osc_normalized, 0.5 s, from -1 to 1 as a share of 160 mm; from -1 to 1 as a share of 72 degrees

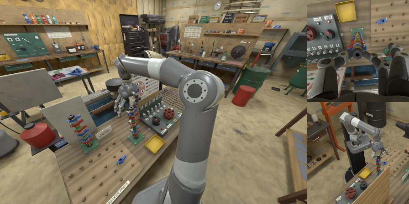R 560 41 337, 0 0 -100, -21 98 0, 28, tips 0 -27 175, 30 95 177, 0 24 178, -30 95 176. Camera 19 122 769, 73 -33 -60, -41 -91 0

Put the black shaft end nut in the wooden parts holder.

[-0.002, -0.007, 0.023, 0.003, -0.001, 0.527, 0.83, 0.000, 0.000, 0.000, 0.000, 0.000, 0.000, 0.000, 0.000, 0.000, 0.000, 0.000, 0.000]
